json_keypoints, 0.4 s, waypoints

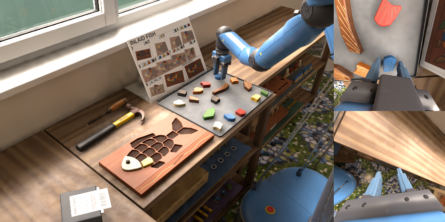R 442 -292 200, 47 -10 -88, 64 -65 42, 42. L 610 61 26, 1 0 -100, 100 -4 1, 47. Base. Camera -441 1143 876, 66 -47 -59, -58 -82 1
{"right": {"points": [385.5, -280.8, 304.9, 422.7, -272.4, 187.0, 462.0, -312.5, 212.8]}, "left": {"points": [609.1, 61.5, 145.7, 643.1, 59.6, 25.9, 576.3, 62.4, 25.5]}, "base": [0.0, 0.0, 0.000]}

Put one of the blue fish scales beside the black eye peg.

{"right": {"points": [385.3, -280.7, 305.0, 422.6, -272.3, 187.2, 461.9, -312.3, 212.9]}, "left": {"points": [608.8, 61.9, 145.8, 619.6, 60.9, 25.9, 599.6, 61.8, 25.8]}, "base": [0.0, -0.1, 0.000]}
